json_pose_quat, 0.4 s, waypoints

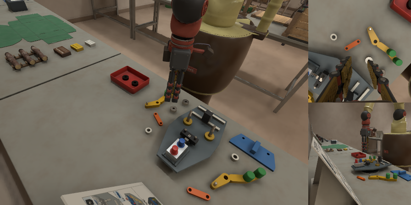R 485 59 130, 0 1 -100, -84 -55 -1, 38. Base. Camera 888 255 504, -60 -39 -70, -61 79 8
{"arm": {"position": [0.485, 0.059, 0.130], "rotation": [0.004, -0.879, 0.477, 0.000], "gripper": 0.038}, "base": [0.000, 0.000, 0.000]}

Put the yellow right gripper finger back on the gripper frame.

{"arm": {"position": [0.477, -0.012, 0.088], "rotation": [0.004, -0.936, 0.351, 0.000]}}
